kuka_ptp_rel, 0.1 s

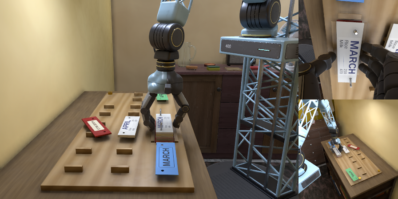R joints -17 45 1 112 -4 22 47, 636 178 54, 1 -1 -100, 89 -45 2, 59, tips 0 -42 176, 30 40 178, 0 40 178, -30 40 178. Torso joints 574. Base. Camera 1015 879 367, -40 -87 -28, -91 42 0

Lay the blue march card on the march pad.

PTP_REL {A1 0.00, A2 -1.01, A3 0.04, A4 0.04, A5 0.09, A6 1.00, A7 -0.07}
GRIP(65.1)
SET_index({index_x 0.0, index_y 1.0, index_z 0.0})
